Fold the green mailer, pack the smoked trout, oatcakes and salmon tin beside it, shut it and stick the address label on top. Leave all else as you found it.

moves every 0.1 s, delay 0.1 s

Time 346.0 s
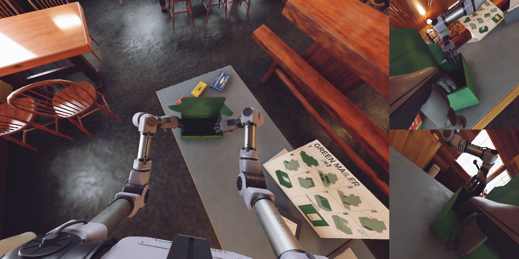C568 R546691322482598512402483491032t515523624i523571625m505570626r487570622l467571610e559638245 L476680319516599500405515472063t514490624i524414625m505411625r486413622l464415609e443649236 E508568

L491490505497490491500m500501500r500500499
L488498504496487489500m500501500
L487499504497487488500m500502500
L486498505497487487500m500502500
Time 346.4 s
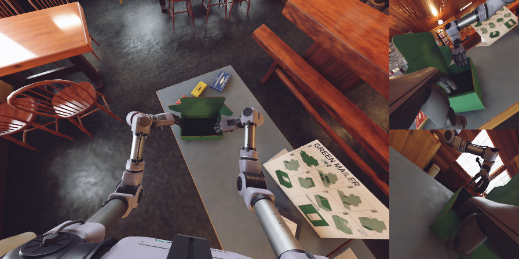C568 R546691322482598512402483491032t515523624i523571625m505570626r487570622l467571610e560638245 L474675321526597499412523459061t514490624i524415625m505413625r486416622l464415609e434649235 E508568

L483497507497487488500m500502500
L482496509497487488500
L483496511497487488500m500501500
L483496514497487489500
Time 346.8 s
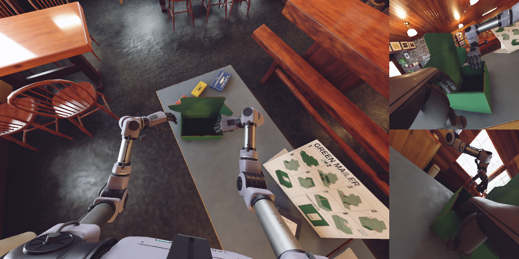C568 R546691322482598512402483491032t515523624i523571625m505570626r487570622l467571610e560638245 L467673324543590501427536442060t514490624i524416625m505415625r486415622l464415609e421647231 E508568

L482495517497487489500
L481494521497487489500
L481494526496487489500
L482493530496487489500
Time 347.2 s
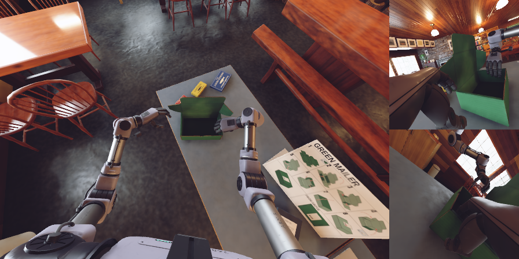C569 R546691322482598512402483491032t515523624i523571625m505570626r487570622l467571610e559638245 L460670332557582507447544428060t514490624i524416625m505415625r486415622l464415609e411644231 E508568

L484493531497487490500
L490496520498492494500
L496499506
hold
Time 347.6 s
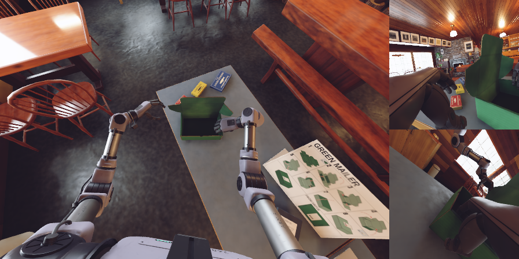C568 R546691322482598512402483491032t515523624i523571625m505570626r487570622l467571610e560638245 L454667343566574513466546418060t514490624i524416625m505415625r486415622l464415609e409641237 E508568

hold
hold
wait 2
R499500501
hold
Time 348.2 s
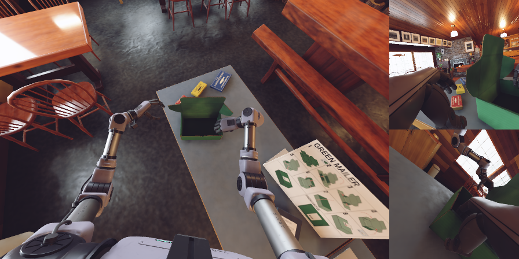C568 R546691322482598512402483491032t515523624i523571625m505570626r487570622l467571610e559638245 L453668343566574513466546418060t514490624i524416625m505415625r486415622l464415609e409641237 E508568

hold
hold
Rt500501500i500498500m500498500r500499500l500499500 L505500500t501502500i500498500m500499500r500498500l500498500
Rt500504500i500495500m500494500r500495500l501496500 L509500500t501506500i500495500m500495500r500495500l499496500
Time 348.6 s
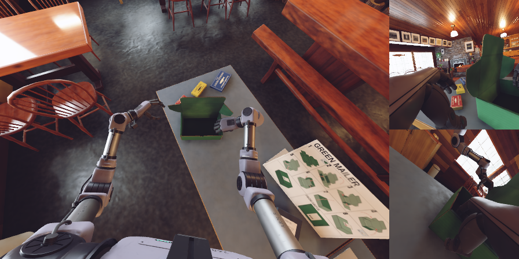C568 R545691322482598512402483491032t515523624i523571625m505570626r487570622l467571610e559638246 L453668343566574513466546418060t514490624i524416625m505415625r486415622l464415609e409641237 E508568

Rl501495500 L510500499t500509500i501492500m500492500r499492500l499494499
Rt500504500i500495500m500494500r500495500l501495500 L510500499t500509500i501492500m500492500r499492500l499494498
Rt500503500i500495500m500494500r500495500l501494500 L509500499500501500500
Rt500503500i500495500m500494500r500495500l501494500 L509499499
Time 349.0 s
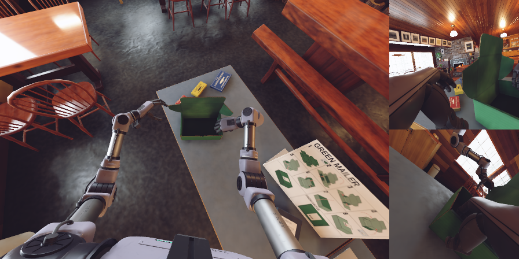C568 R545691322482598512402483491023t515527624i522566625m505564626r488566622l468567610e559638246 L458668343566574513466546418075t515498624i525408625m505408625r485408622l463409608e412643237 E508568

Rt500503501i500495500m500494500r500495500l501494500 L509499498m500499500
Rt500504500i500495500m500494499r500495500l501494500 L509500496
Rt500504500i500495500m500499499r500495500l501493500 L508501493
Rt500506500i499495500r500495500l501493500 L506500493
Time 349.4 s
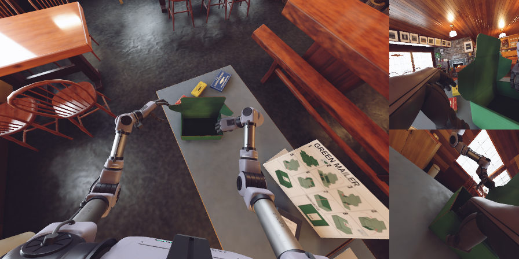C568 R545691322482598512402483491013t515531625i522560625m505558626r488560622l469560610e559638246 L461667342566574513465546418080t515501624i525406625m505406625r485406622l463410609e415644236 E508568

Ri499494500m500502500r500495500 L503500495
Rt499500500r500495500l500498499
Rt501515495i499492497m500496499l500497499
Rt504531486i499486493m500492497r500496498l500497499 L501501499501500500500
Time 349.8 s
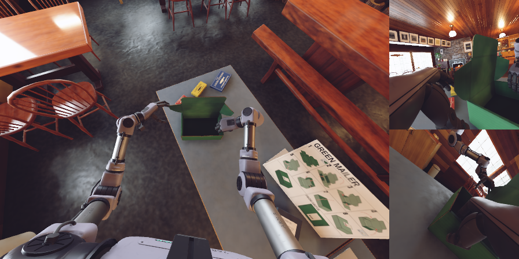C568 R545691322482598512402483491009t515533625i521555626m505558625r489554622l470555610e559638246 L463667340566574513465546418080t515501624i525406625m505406625r485406622l463410609e416645234 E508568

Rt506542477i498480489m500489495r500494497l500497499 L502504491505498500500
Rt506539478l500496499 L504507481508496500500
R500502499t506539479i498478489m500491496l500496499 L507509476510495500500
R500504500l500496499 L510510478511495500500i500501500
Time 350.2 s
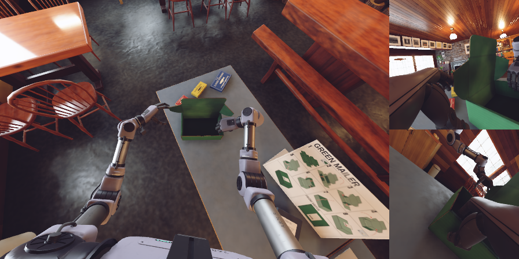C568 R546691322482598512402483490003t515536624i521554625m505555624r489554622l470555610e559638246 L464669337566573519467551420081t515501624i525405625m505406625r485406622l463410609e416646228 E508568

R500505500l500495499 L513510481511494500500
R500507500l500495499 L515509483511494501500i500502501
R499509499 L519508485513494501500i500503501
R499511499 L522507489514493502500
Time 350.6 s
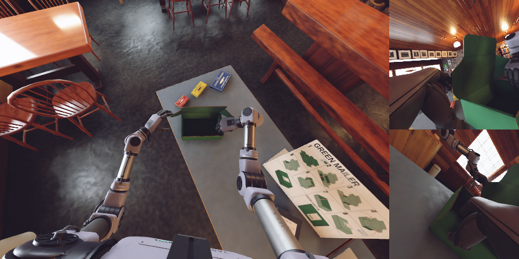C568 R546691322482598513402483490003t515536624i521554625m505554624r489554622l470555610e559638246 L469672329563568537474563427081t515501624i525404625m505406625r485406622l463410609e421649214 E508568

L524506494514492502500i500503500
R499511499 L523504498513493502500i500503500
L514503500508496501500
L503501500502500501500
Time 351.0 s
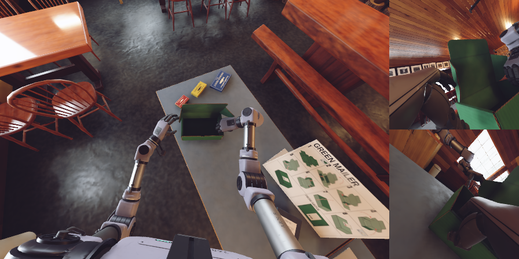C568 R546691323482597513402483490003t515536624i521554625m505555624r489554622l470554610e559638246 L478674326556560558480577439080t515501624i525406625m505406625r485406622l463410609e433652206 E508568

L490498501494504500500
L480496502488507499500
L476495505486508498500i500501500
R498511499499501500500 L476495508485509498500
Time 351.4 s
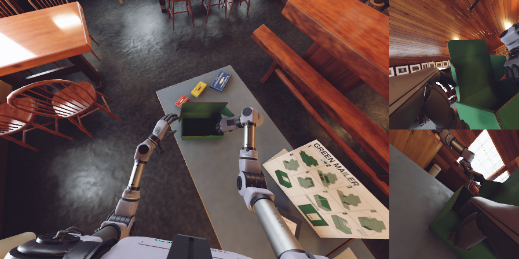C568 R546691323482597513402483490003t515536624i521555625m505555624r489554622l470554610e559638246 L475674327558563552478573435080t515501624i525407625m505406625r485406622l463410609e430651207 E508568

L477492515485509499500
L480489519486507500500i500499500
L488492513492504500500i500498500
hold
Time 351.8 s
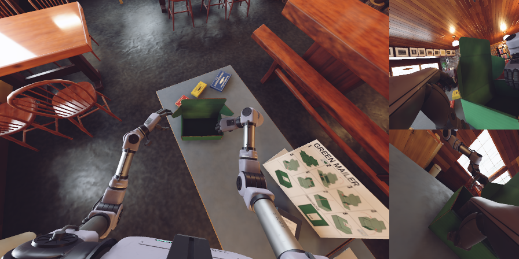C568 R546691323482597513402483489003t515536624i521555625m505555624r489554622l470555610e559638246 L466671332565571529471558424079t515501624i525408625m505406625r485406622l463410609e418648220 E508568

hold
hold
hold
hold
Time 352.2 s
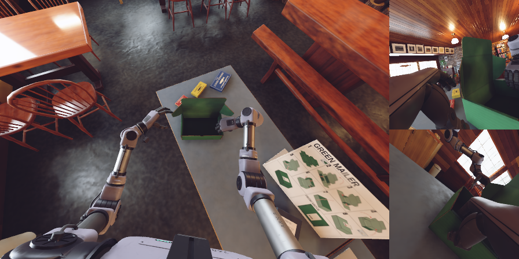C568 R546691323482597513402483490003t515537624i521555625m505555624r489554622l470554610e559638246 L465670333565571527470557423080t515501624i525406625m505406625r485406622l463409608e417648221 E508568

hold
L499501498
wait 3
L502480503506500505500t500503500i500496500m500496500r500496500l499494498
L506460506512500510500t500507500i501493500m500492500r499493500l499493497
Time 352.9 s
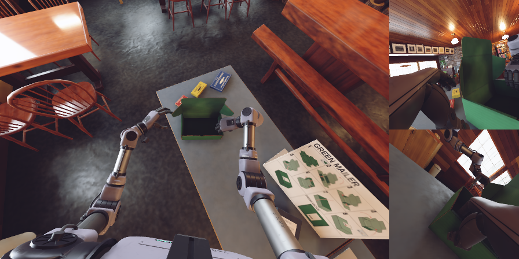C568 R546691323482597513402483490003t515537624i521555625m505555624r489554622l470554610e559638246 L465671332565571527470557423080t515501624i525406625m505406625r485406622l463409608e416648221 E508568

L510450506515501511500t500509499i501490499m500490500r499491500l498491496
L512451505515501509500t500508499i501492499m500491500r499492500
L517452504516501507500l499493497
L524454502518501506500
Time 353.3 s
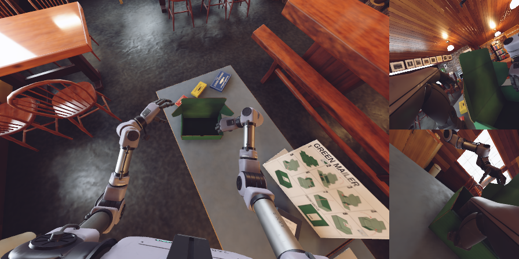C568 R545691323482597513402483490003t515537624i521555625m505555624r489554622l470554610e559638246 L469651335555573541461566436096t515510624i526395625m505396626r484396622l461402605e421649222 E508568

L531463500518502504500
L537471499518502502500
L538482499516501500500
L534493499513501498500
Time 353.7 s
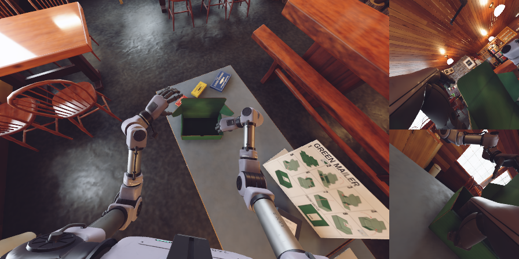C568 R546691323482597513402483490003t515537624i521555625m505555624r489554622l470554610e559638246 L482634337551563559454578457096t515512623i526395625m505394626r484394622l461400604e439652224 E508568

L527500498510501498500
L518503498506500499500
L510507498503500499500
L504510498
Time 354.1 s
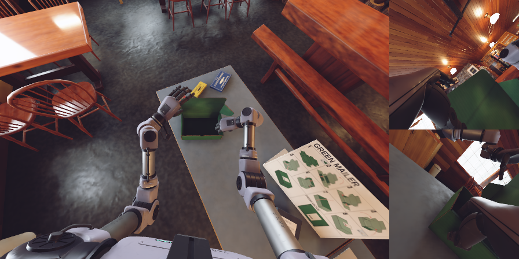C568 R546691323482597513402483490003t515537624i521555625m505555624r489554622l470554610e559638246 L494632337552552567456584470096t515512623i526395625m505394626r484394622l461399604e455652221 E508568

L500513497
L499514494500501500500
L499513487502501500500
L500513481503500501500
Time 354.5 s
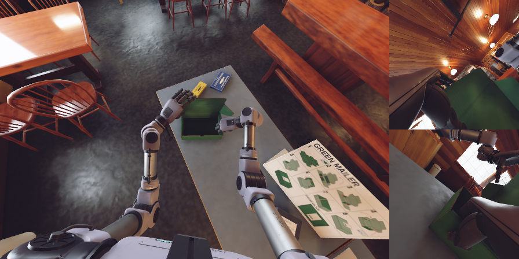C568 R545691323482597513402483490003t515537624i521555625m505555624r489554622l470554610e559638246 L495637335553550568456585471096t515512623i526394624m505394626r484394622l461399604e454652219 E508568

L500516479503500501500i500503501
L500520481504501501500
L499524487504501501500i499506502
L500529494504501502500i499509503
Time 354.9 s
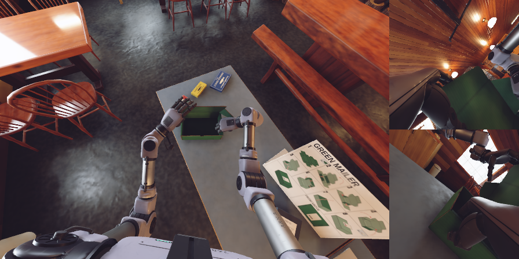C568 R545691323482597513402483489003t515537624i521555625m505555624r489554622l470554610e559638246 L496641328553547570457587475096t515512623i526389622m505394626r484394622l461399604e451652210 E508568

L500532500504501503500i499514506
L499534504504501503500i498519508
L499529510504501503500i498517506
L498522516504501502500i499514504
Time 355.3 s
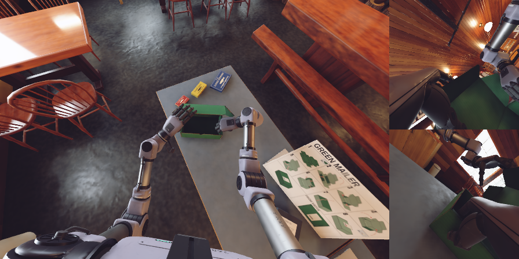C568 R545691323482597514402483490003t516537623i521556626m505555624r489553621l471553610e559638246 L496652327555540574456588484096t515512623i526391623m505394626r484394622l461399604e443653209 E508568

L498519519504501502500
L498519519504501502500
L498518519503500501500i500502500
L498516518503500501500i500499500
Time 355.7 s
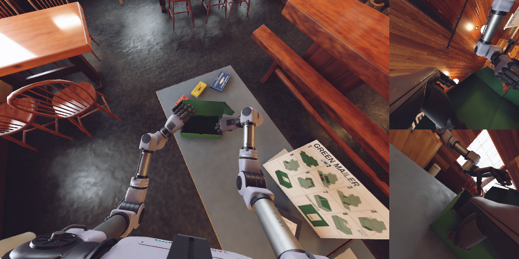C568 R545691323482597513402483490003t516537623i521556626m505555624r489553621l471553610e559638246 L495660334555536575454588492096t515512623i525402627m505394626r484394622l461399604e439652219 E508568

L498511512i500498499
L497504502i500497499
L496498488i500497499
L493493477i500496498m500502500
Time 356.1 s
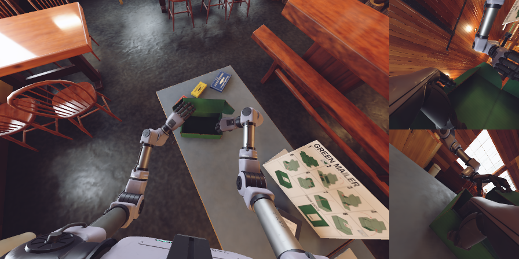C568 R545691323482597513402483490003t516537623i521556626m505555624r489553621l471553610e559638246 L495664339555533577453588495096t515512623i525401626m505392625r484391621l461399604e438651226 E508568

L492491472i501495498m500501500r500501500
L492490472
L492490473i501495498
L493490474
